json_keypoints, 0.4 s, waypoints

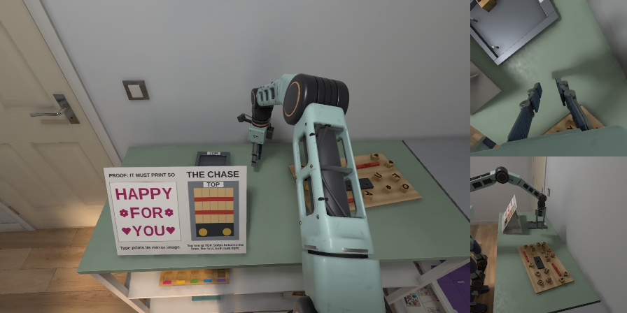R 666 25 888, -1 1 -100, 92 -38 -2, 37. Base. Camera 1 132 1568, 71 -2 -71, -3 -100 0
{"arm": {"points": [667.6, 23.4, 1008.5, 639.4, 35.5, 889.0, 692.2, 13.7, 888.0]}, "base": [0.0, 0.0, 0.000]}

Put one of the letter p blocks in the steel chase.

{"arm": {"points": [666.9, -89.4, 1007.4, 641.4, -73.4, 887.8, 689.2, -104.7, 887.0]}, "base": [0.0, -0.2, 0.000]}
